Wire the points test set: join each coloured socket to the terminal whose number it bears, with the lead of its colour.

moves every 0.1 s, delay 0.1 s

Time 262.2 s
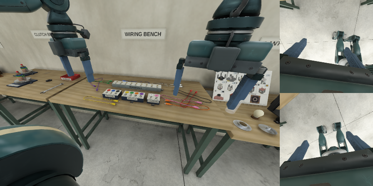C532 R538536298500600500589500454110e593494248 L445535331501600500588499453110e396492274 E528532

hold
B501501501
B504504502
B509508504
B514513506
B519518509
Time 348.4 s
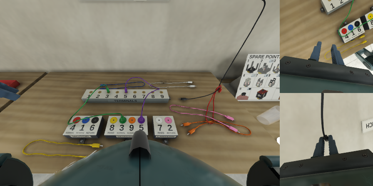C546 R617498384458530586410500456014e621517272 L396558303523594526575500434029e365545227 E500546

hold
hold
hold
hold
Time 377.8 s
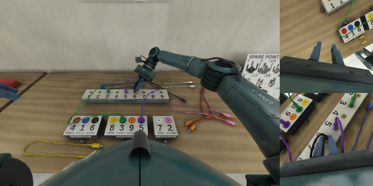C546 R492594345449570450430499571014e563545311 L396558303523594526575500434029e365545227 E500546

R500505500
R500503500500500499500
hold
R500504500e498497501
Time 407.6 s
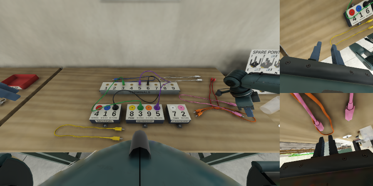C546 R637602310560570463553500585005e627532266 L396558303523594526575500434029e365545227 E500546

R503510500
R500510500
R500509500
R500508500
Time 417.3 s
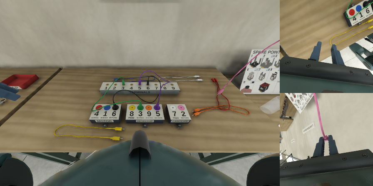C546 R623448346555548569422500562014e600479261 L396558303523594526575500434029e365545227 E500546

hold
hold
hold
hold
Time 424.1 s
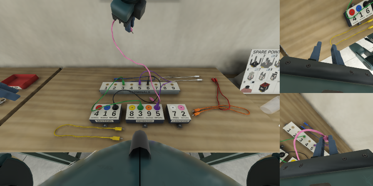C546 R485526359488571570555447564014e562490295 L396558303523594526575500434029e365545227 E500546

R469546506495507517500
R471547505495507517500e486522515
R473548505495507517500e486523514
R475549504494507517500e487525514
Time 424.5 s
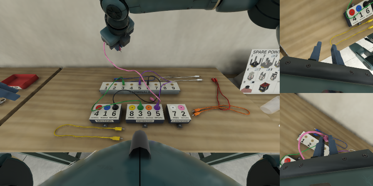C546 R472546361478571566573467560014e555500301 L396557303523594526575500434029e365545227 E500546

R478551504493508517500
R481552503493507516500
R485553503494506514500
R489552503495505511500
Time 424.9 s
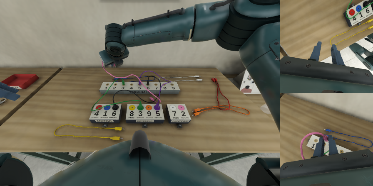C546 R463568362468571562584491553014e551514307 L396558303523594526575500434029e365545227 E500546

R493543502497504507500e494526507
R497531501e494514503
R499516500e496506501
Re499504501
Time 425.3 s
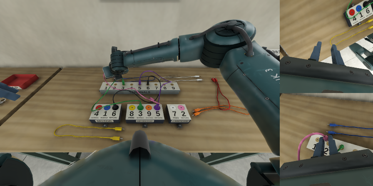C546 R461583363465571561587500550014e549521309 L396558303523594526575500434029e365545227 E500546

hold
hold
hold
hold
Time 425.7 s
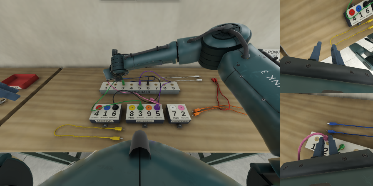C546 R460585363465571561587500550014e549522310 L396558303523594526575500434029e365545227 E500546

R501488499
R502476499
R506462497
R511453496e517472492
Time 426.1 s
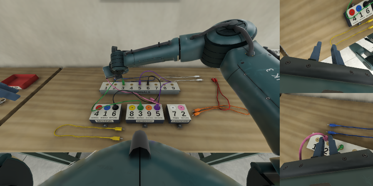C546 R461580363464570561587500550014e550520309 L396558303523594526575500434029e365545227 E500546

R517449495501499501500e523469490
R522451494502498501500
R528455493503498502500
R532458492503498502500
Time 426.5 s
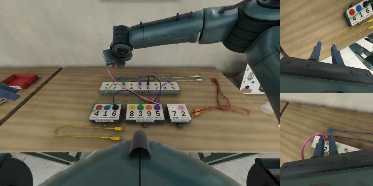C546 R468560361463569562586500551014e559508306 L396558303523594526575500434029e365545227 E500546

R536462491502498502500e542483484
R539464490502498502500
R542467490503498502500
R543470490503498501500
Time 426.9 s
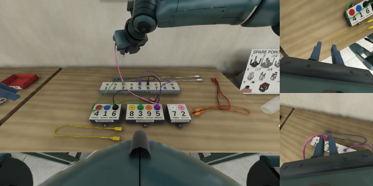C546 R485541357459565564584501554014e582501297 L396558303523594526575500434029e365545227 E500546

R545473490502498501500e544498477
R545474489502498502500e544501474
R546475489503498502500e543505473
R547477490503498502500e540509472
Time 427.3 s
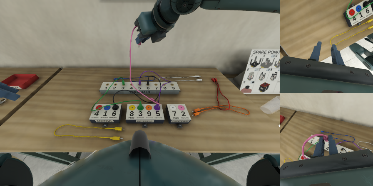C546 R504530352455561565583501556014e601502287 L396558303523594526575500434029e365545227 E500546

R547477490502498502500e537511471
R547477490502498502500e535514470
R548477490503498501500
R548478490503499501500
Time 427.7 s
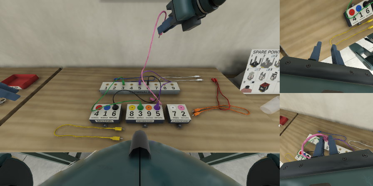C546 R524520348451557566581501559014e616507274 L396558303523594526575500434029e365545227 E500546

R547477491502499502500
R546475492502498502500
R546473492503498502500
R545472492503498502500e513509477
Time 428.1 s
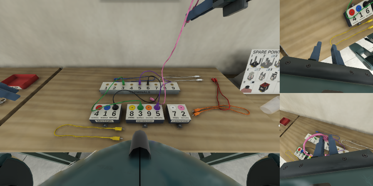C546 R544510344448554566579501561014e625515264 L396558303523594526575500434029e365545227 E500546

R544470493503498501500
R542467494503499501500
R539464495503499502500
R535462496503498502500
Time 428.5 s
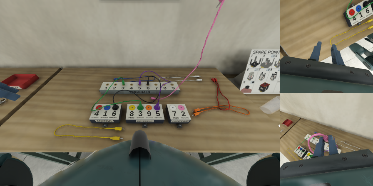C546 R560498342446550567578500563014e627516258 L396558303523594526575500434029e365545227 E500546

R527467497
R518475499501499501500
R508486500
hold
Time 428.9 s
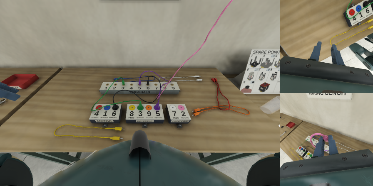C546 R572484341443547567576500565014e626514259 L396558303523594526575500434029e365545227 E500546

hold
R500500500
hold
hold
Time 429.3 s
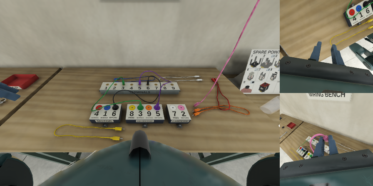C546 R572483341443547567576500565014e626514259 L396558303523594526575500434029e365545227 E500546

hold
hold
hold
hold
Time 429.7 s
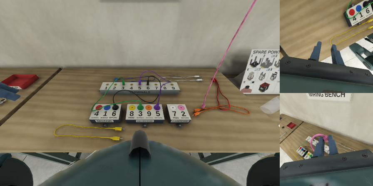C546 R572483341443547567576500565014e626514259 L396558303523594526575500434029e365545227 E500546

hold
hold
hold
hold
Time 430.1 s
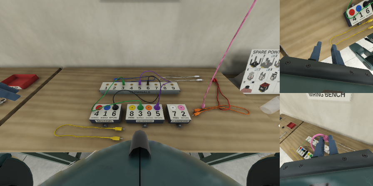C546 R572483341443547567576500565014e626514259 L396558303523594526575500434029e365545227 E500546

hold
R502498510
R504497521501500500500
R505497526e492491511
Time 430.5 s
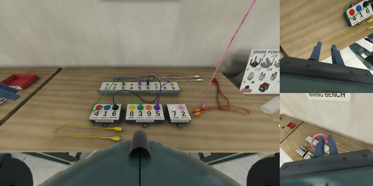C546 R573483343443547567576500565014e625513261 L396558303523594526575500434029e365545227 E500546

R506497525
R506496524
R505499525500501500500
R505500526
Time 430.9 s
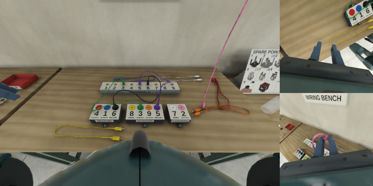C546 R575482354443547567576500565014e621509266 L396557303523594526575500434029e365545227 E500546

R506500525
R506501525
R506502525
R505502525
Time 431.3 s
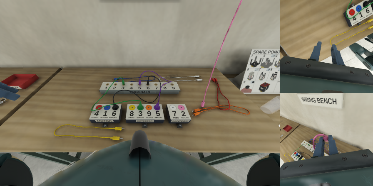C546 R577482365443547568576500564014e616507273 L396557303523594526575500434029e365545227 E500546

R505503524
R505504524e486494514
R505506522e488495512
R501511510
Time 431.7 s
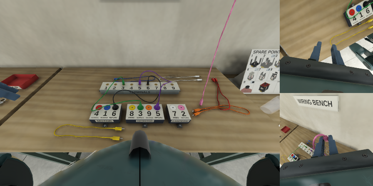C546 R580484375443547568576500565014e611505279 L396557303523594526575500434029e365544227 E500546

R496520493
R490526475
R483528462
R478524453499497498500
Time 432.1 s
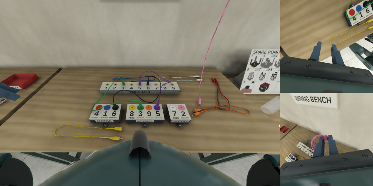C546 R577493370444546568577499564014e621513271 L396558303523594526575500434029e365545227 E500546

R476518449497494497500e519512471
R475515448496493496500e514508475
R475518449496492495500e511509479
R477525453497491495500e511513479
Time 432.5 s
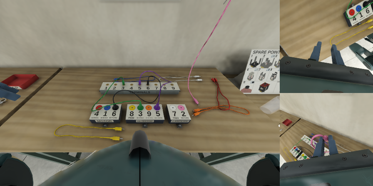C546 R567501349441551563572498569014e628519260 L396558303523594526575500434029e365545227 E500546

R479532456497491496500
R482540461496492496500
R485546466496492495500
R487550473497491495500
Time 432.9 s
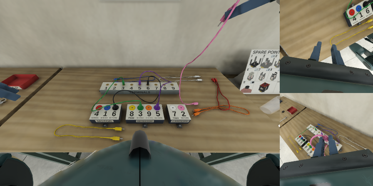C546 R559515331438557554564497577014e632526251 L396558303523594526575500434029e365545227 E500546

R489552477497491496500
R491554481497492496500
R492555485497492496500
R494556489497492496500
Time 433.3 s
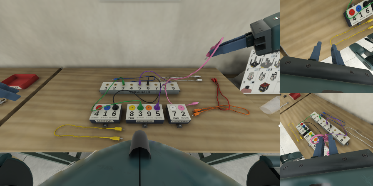C546 R554537322436563544554497584014e634534244 L396558303523594526575500434029e365545227 E500546

R496556492497492497500
R497557494497492497500
R498557497497492496500
R499557499497492496500
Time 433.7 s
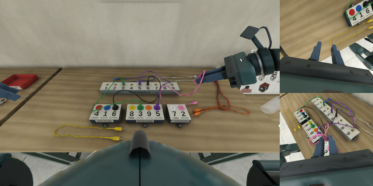C546 R553561318434567533543498590014e634537242 L396558303523594526575500434029e365545227 E500546

R500555500498493497500
R500546500499496498500
R500533500
R500517500
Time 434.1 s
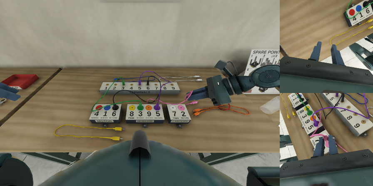C546 R552582318434570525535499594014e634538244 L396558303523594526575500434029e365545227 E500546

R501505500500500500500
hold
hold
R499508500
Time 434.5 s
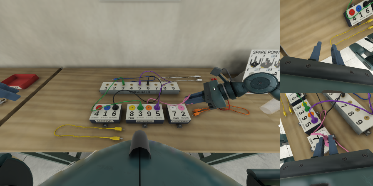C546 R553585318434570525535499594014e634539244 L396558303523594526575500434029e365545227 E500546

R499515499
R499516499
R500511500
hold
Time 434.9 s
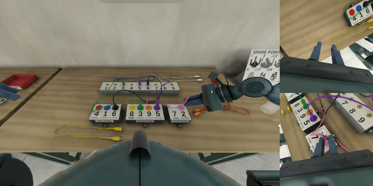C546 R552590318434570525535499594014e634539245 L396558303523594526575500434029e365545227 E500546

R500501500
hold
hold
R500501500
R500503499
